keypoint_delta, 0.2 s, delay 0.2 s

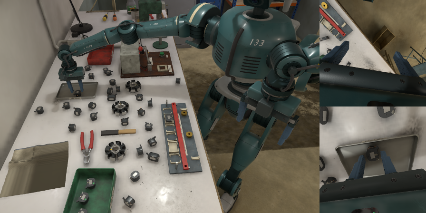R -428 728 942, 1 100 0, -99 1 -13, 39. L 271 468 432, 0 100 0, 71 0 -71, 110. Base. Camera 1568, 0 67 74, 100 1 0

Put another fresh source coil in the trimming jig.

R500512500501500500501500500 L500500500 B500500500
